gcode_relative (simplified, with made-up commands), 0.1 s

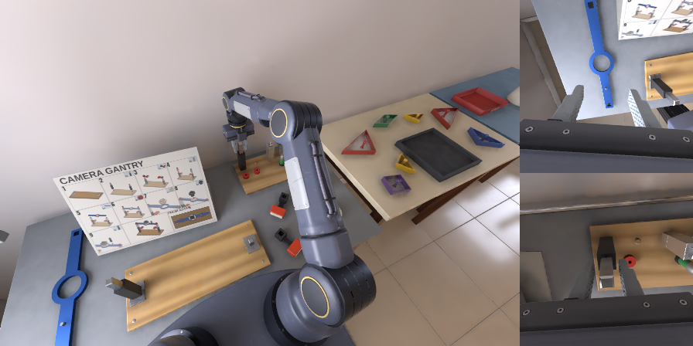R 648 -211 142, 0 0 -100, 1 -100 0, 34. L 439 441 322, 0 0 -100, -27 -96 0, 62. Base. Camera 43 -30 760, 57 -25 -78, -41 -91 0

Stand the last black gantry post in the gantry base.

T1 G91 G1 X-0.3 Y0.0 Z-2.0
